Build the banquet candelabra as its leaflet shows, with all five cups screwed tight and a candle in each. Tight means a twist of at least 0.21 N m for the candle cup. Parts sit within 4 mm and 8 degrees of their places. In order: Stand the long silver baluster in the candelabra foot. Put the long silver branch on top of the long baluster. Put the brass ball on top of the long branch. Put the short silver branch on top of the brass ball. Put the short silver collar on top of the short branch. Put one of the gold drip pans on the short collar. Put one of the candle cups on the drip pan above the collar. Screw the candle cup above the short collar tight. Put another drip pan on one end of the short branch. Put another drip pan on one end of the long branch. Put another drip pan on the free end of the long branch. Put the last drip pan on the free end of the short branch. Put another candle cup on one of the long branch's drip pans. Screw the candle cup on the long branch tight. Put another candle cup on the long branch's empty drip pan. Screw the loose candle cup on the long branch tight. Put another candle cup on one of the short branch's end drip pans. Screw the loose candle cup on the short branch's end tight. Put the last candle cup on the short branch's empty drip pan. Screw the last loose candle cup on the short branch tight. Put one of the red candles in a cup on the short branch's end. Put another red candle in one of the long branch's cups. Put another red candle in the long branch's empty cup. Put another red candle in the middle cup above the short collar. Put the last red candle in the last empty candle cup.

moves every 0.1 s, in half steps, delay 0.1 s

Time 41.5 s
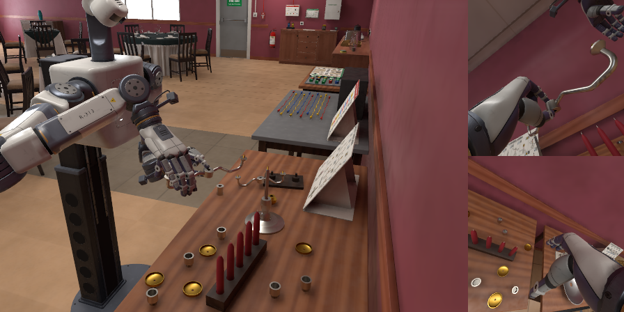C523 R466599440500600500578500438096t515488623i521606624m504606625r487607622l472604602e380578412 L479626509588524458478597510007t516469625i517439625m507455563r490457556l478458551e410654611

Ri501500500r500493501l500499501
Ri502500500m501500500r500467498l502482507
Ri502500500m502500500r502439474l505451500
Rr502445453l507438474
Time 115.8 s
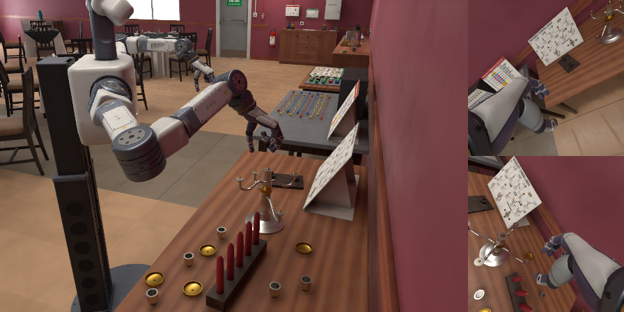C523 R527604497499600500597501523049t515515625i524579625m506579626r490541566l479539560e452579430 L468599675500600500403500524055t515488625i524418625m506418626r490460566l479461559e364553694

R574574494500494500500m500517500
R572580493499492497500
R567584494499490497500
R561588495499490497500
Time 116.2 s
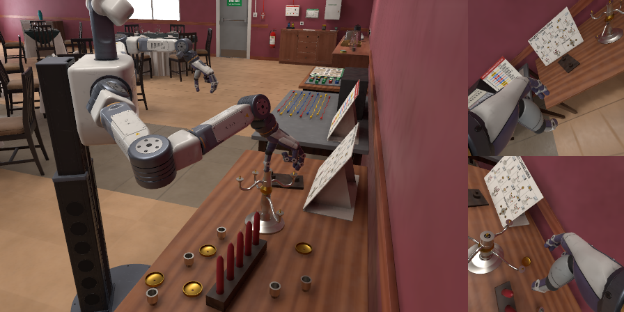C523 R542621496499600500596501528083t515498625i524595625m506596626r490541566l479539560e457586435 L468599675500600500403500524055t515488625i524418625m506418626r490460566l479461559e364553694

R558592495499490497500
R554596495498490499500
R549600494500490500500e522534529
R543600497501490498500e520532528
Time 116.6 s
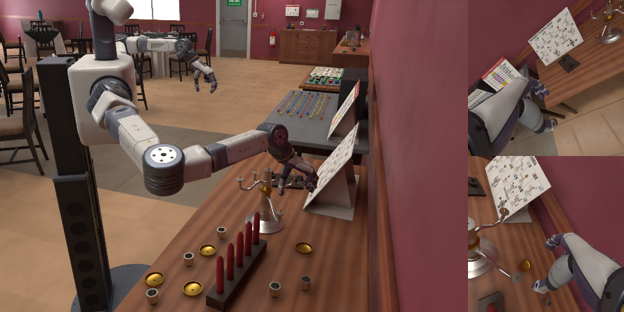C523 R553640495499600500594501535083t515498624i524595625m506596626r490541566l479539560e462594441 L468599675500600500403500524055t515488625i524418625m506418626r490460566l479461559e364553694

R538602497501490498500
R531604497499492497500
R527606496499492497500
R520602499
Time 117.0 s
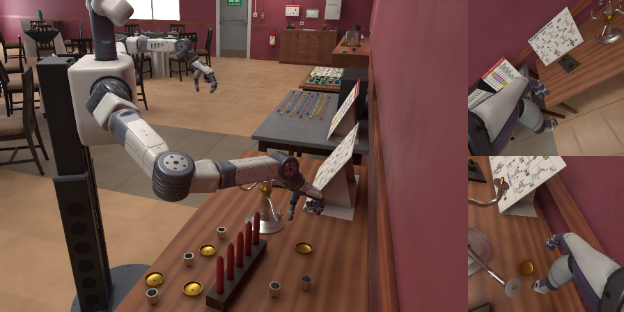C523 R560662494500600500591500542083t515498624i524595625m506596626r490541566l479539560e466602448 L468599675500600500403500524055t515488625i524418625m506418626r490460566l479461559e364553694

R514598500500496500500
R507586500
R503570499498498499500
R503550499499498497500
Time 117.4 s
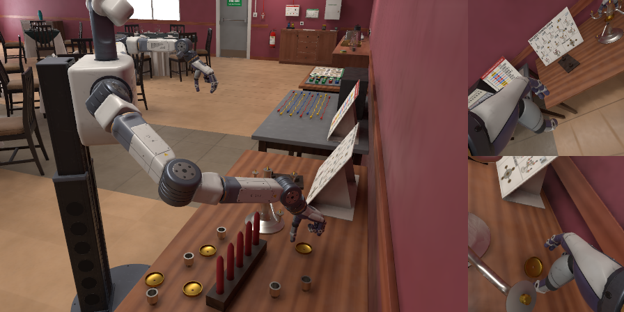C523 R562680494499600500590501544083t515498624i524595625m506596626r490541566l479539560e467610455 L468599675500600500403500524055t515488625i524418625m506418626r490460566l479461559e364553694

R500536500
R500518500
hold
R500500500
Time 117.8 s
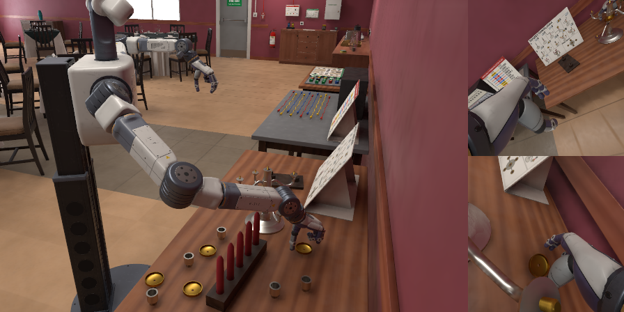C523 R562685494500600500590500544083t515498624i524595625m506596626r490541566l479539560e467612457 L468599675500600500403500524055t515488625i524418625m506418626r490460566l479461559e364553694

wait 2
R500508500
R498514499
R498518499
R500516500
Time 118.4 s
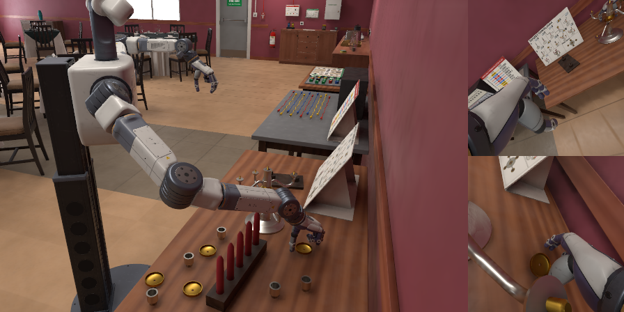C523 R562687494500600500590500544083t515498624i524595625m506596626r490541566l479539560e467613458 L468599675500600500403500524055t515488625i524418625m506418626r490460566l479461559e364553694

R500510500
R500504500
hold
Rt500504500i500495500m500496500
hold
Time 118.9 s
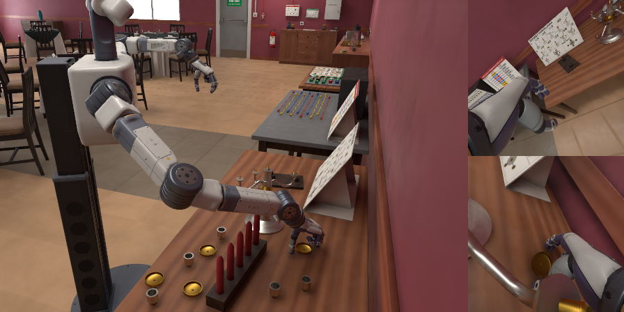C523 R562689494500600500590500544081t515499625i524594625m506595626r490541566l479539560e467614459 L468599675500600500403500524055t515488625i524418625m506418626r490460566l479461559e364553694

Rt500504500i500495500m500495500
Rt500504500i500495500m500495500
Rt500504500i500495500m500495500
Rt500504500i500495500m500495500
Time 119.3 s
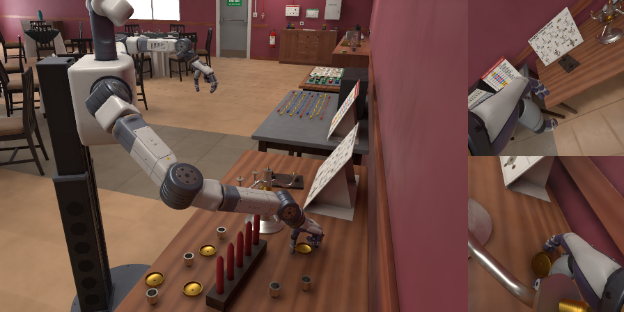C523 R562689494500600500590500544069t515504625i524587625m506589626r490541566l479539560e467614459 L468599675500600500403500524055t515488625i524418625m506418626r490460566l479461559e364553694

Rt500504500i500495500m500495500
Rt500504500i500495500m500495500
Rt500504500i500495500m500495500
Rt500504500i500495500m500495500
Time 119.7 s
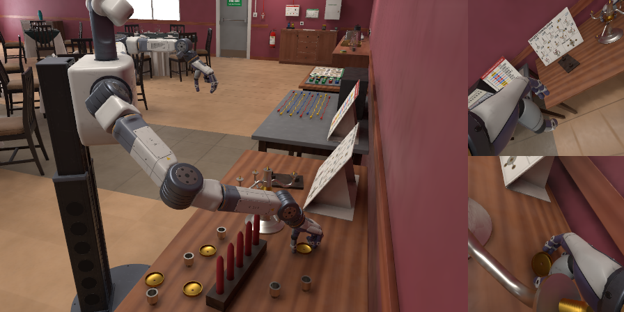C523 R562689494500600500590500544058t515509625i524581625m506583626r490541566l479539560e467614459 L468599675500600500403500524055t515488625i524418625m506418626r490460566l479461559e364553694

Rt500504500i500495500m500495500
Rt500504500i500495500m500495500
Rt500504500i500495500m500494500
Rt500499500i500501500m500498500
Rt500506500i500498500m500498499r500500499l500501499
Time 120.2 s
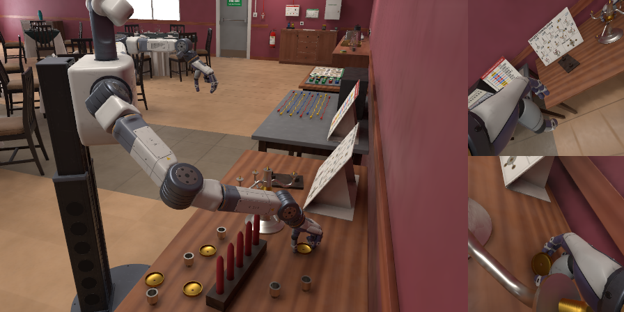C523 R562689494500600500590500544051t515511625i524576626m506577626r490541566l479539560e467614459 L468599675500600500403500524055t515488625i524418625m506418626r490460566l479461559e364553694

Rt500512499i500496499m500496498r500500497l500500498
Rt501517498i499493499m500494498l501500497
Rt501515498r500500497l501500497
Rt501515498i499491499m500492498r500500497
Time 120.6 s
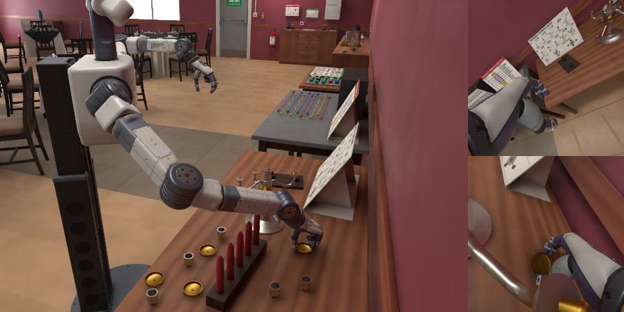C523 R562689494500600500590500544048t515513624i524576625m506577625r490541563l479539557e467614459 L468599675500600500403500524055t515488625i524418625m506418626r490460566l479461559e364553694

Rl500500497
Rr500500497
Rt501515498l500500498
R500496500r499500497l500501498
R500486500
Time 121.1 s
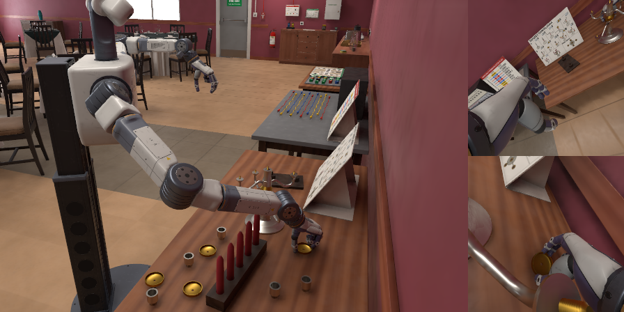C523 R562689494500600500590500544048t515513624i524576625m506576625r491540560l479539554e467614458 L468599675500600500403500524055t515488625i524418625m506418626r490460566l479461559e364553694

R500476500
R500472500r500501498l500501498
R500478500e504484491
hold
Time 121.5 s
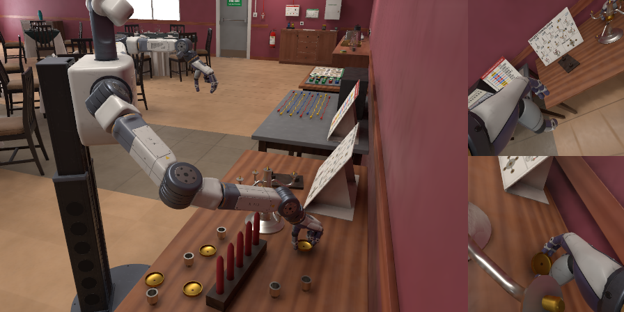C523 R562684494501600500590500544048t515513624i524576625m506576625r490541557l478541552e467611456 L468599675500600500403500524055t515488625i524418625m506418626r490460566l479461559e364553694

Rr500502499l500501499
hold
hold
R499484502
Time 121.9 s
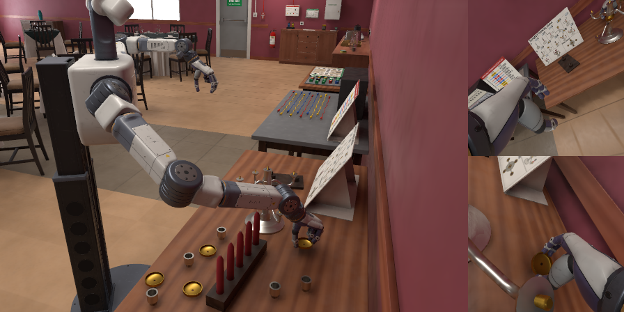C523 R562683494500600500590500544048t515513624i524576625m506576625r490543556l478542551e467611456 L468599675500600500403500524055t515488625i524418625m506418626r490460566l479461559e364553694

R499464502
R498444503
R493432510
R489414517
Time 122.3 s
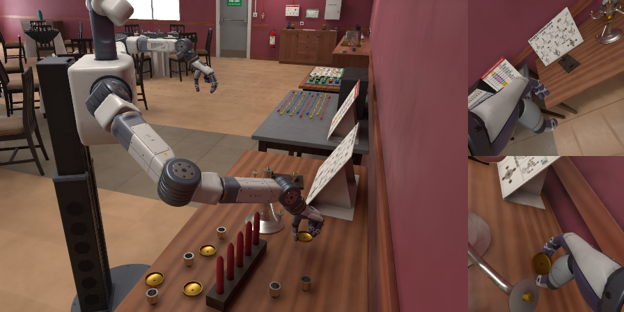C523 R562673495501600500590500544048t515513624i524576625m506576625r490543556l478542551e467607452 L468599675500600500403500524055t515488625i524418625m506418626r490460566l479461559e364553694

R482402524501500503500
R476398532
R473400537
R470402542
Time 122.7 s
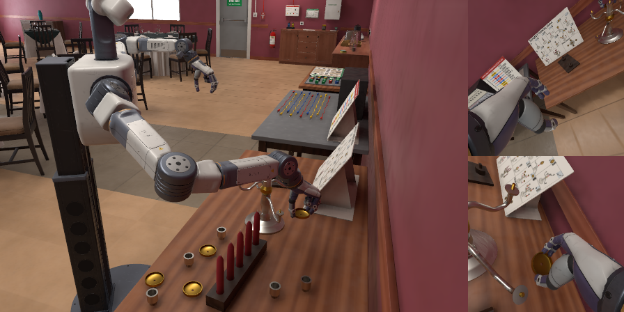C523 R557653501500600500590500544048t515513624i524576625m506576625r490543556l478542551e466600447 L468599675500600500403500524055t515488625i524418625m506418626r490460566l479461559e364553694

R466404547e503466488
R463406552
R460410553
R458414556
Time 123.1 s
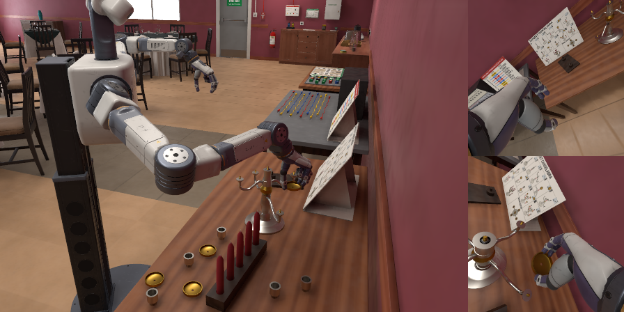C523 R549633511500600500590500544048t515513624i524576625m506576625r490543556l478542550e467594445 L468599675500600500403500524055t515488625i524418625m506418626r490460566l479461559e364552694

R459418559
R456422562
R456428562
R459442559
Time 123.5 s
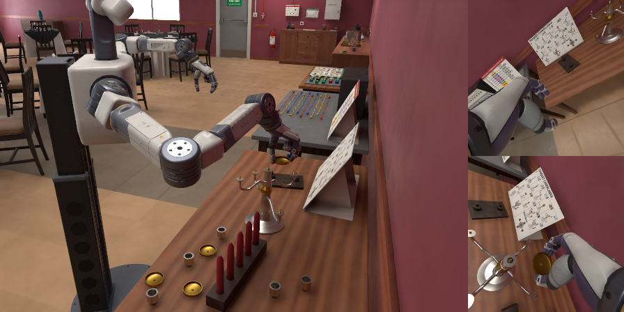C523 R540616524500600500590500544048t515513624i524576625m506576625r490543556l478542550e471590448 L468599675500600500403500524055t515488625i524418625m506418626r490460566l479461559e364552694

R464458551
R471478541
R478492529500500500500
R487510516
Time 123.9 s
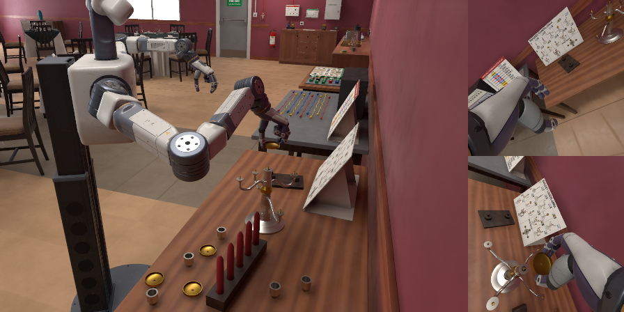C523 R534610533500600500590500544048t515513624i524576625m506576625r490543556l478542551e475589452 L468599675500600500403500524055t515488625i524418625m506418626r490460566l479461559e364552694

R494520506e496504495
R499516502e498500496
Rt502516498m500493499
hold
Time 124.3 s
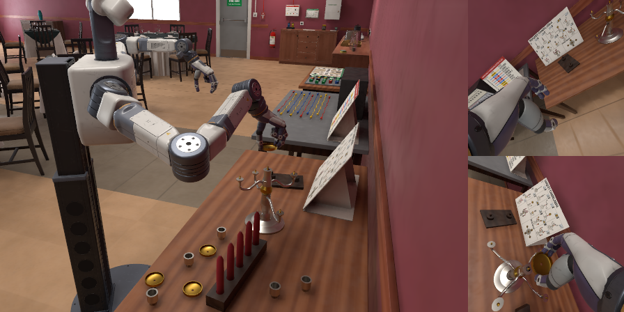C523 R533613533500600500590500544048t515513624i524576625m506576625r490543556l478542551e475590452 L468599675500600500403500524055t515488625i524418625m506418626r490460566l479461559e364553694

hold
R500514500
R500530500
R497546501
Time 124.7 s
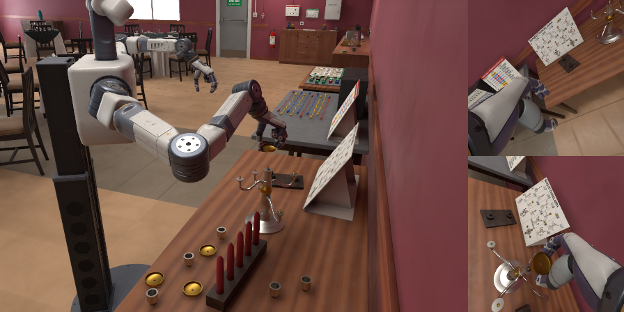C523 R533616534500600500590500544048t516513624i524576625m506576625r490543556l478542551e474591452 L468599675500600500403500524055t515488625i524418625m506418626r490460566l479461559e364553694

R497554501
R497554501
R500546500
R500534500
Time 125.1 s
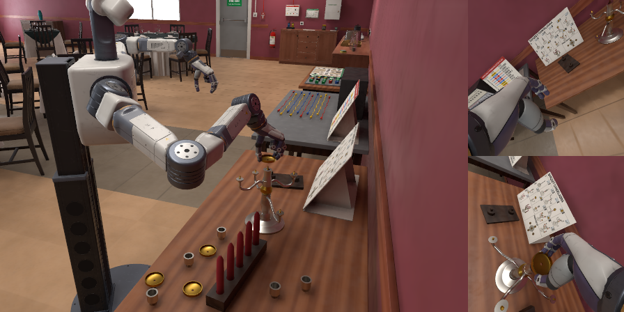C523 R533627534500600500590500544048t516513624i524576625m506576625r490543556l478542551e472595451 L468599675500600500403500524055t515488625i524418625m506418626r490460566l479461559e364553694

R499524502
R500516500
R500512500
hold
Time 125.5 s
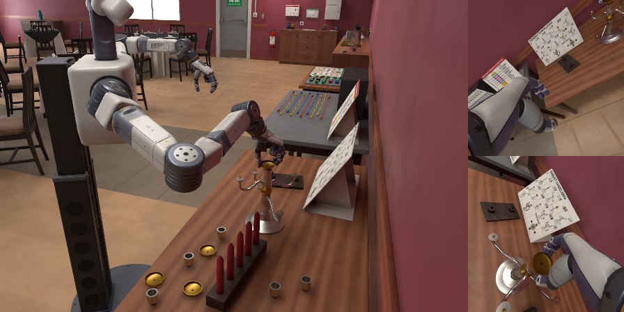C523 R533630534500600500590500544048t516513624i524576625m506576625r490543556l478542551e471597451 L468599675500600500403500524055t515488625i524418625m506418626r490460566l479461559e364553694

hold
hold
R500506500
R500504500
